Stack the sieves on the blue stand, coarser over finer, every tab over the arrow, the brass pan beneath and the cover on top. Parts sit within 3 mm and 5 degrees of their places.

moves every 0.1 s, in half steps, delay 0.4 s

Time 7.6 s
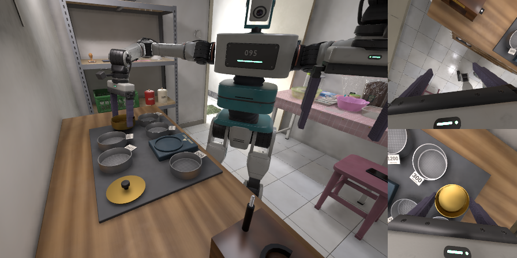C527 R428582426492599489421500561101e438513508 L584547341500600500407500537128e649491377

R583498446e502470431
R585502444
R582506445
R582510445
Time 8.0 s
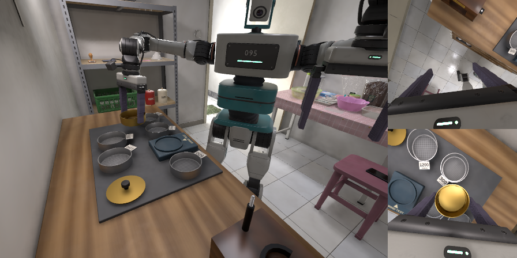C527 R445576414492599490421500561101e437505495 L584547341500600500407500537128e649491377

R582514445
R582514445e527482414
R572512452e529482426
R555510462e524492444
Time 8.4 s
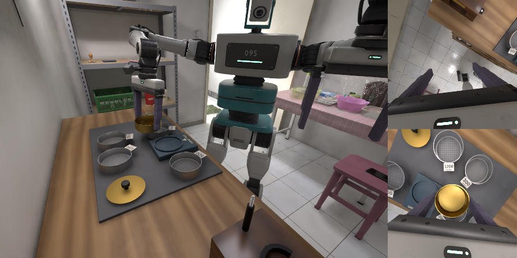C527 R463577402492599490421500561101e439500477 L584547341500600500407500537128e649491377

R533506477
R514502490
hold
hold
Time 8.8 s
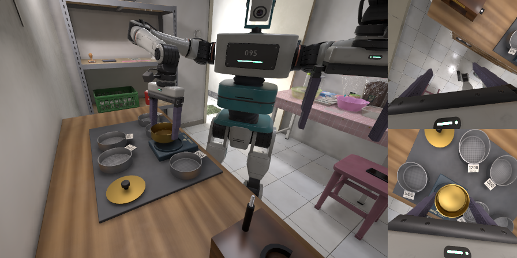C527 R478580392492599490421500561101e444497463 L584547341500600500407500537128e649491377

hold
hold
R497502498
R493506495
